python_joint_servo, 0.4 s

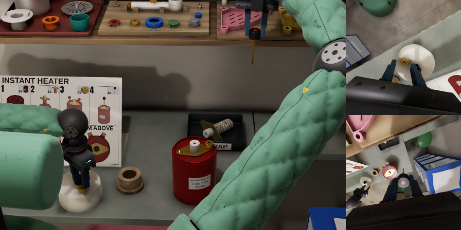R joints -44 142 51 73 -55 94 -156, 879 -374 526, 0 1 -100, 0 -100 -1, 30. L joints 94 41 -101 118 -92 81 42, 661 100 111, 0 0 -100, 57 82 0, 38. Torso joints 634. Camera -481 -397 1182, 81 15 -57, 17 -98 -2
right.servo_j([-0.773, 2.486, 0.890, 1.269, -0.958, 1.634, -2.719])
right.gripper.move(0.030)
left.servo_j([1.633, 0.722, -1.761, 2.060, -1.606, 1.413, 0.725])
left.gripper.move(0.038)
torso.move(0.634)

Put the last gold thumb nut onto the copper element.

right.servo_j([-0.776, 2.482, 0.888, 1.280, -0.961, 1.625, -2.715])
right.gripper.move(0.000)
left.servo_j([1.600, 0.715, -1.794, 2.048, -1.658, 1.376, 0.728])
torso.move(0.640)
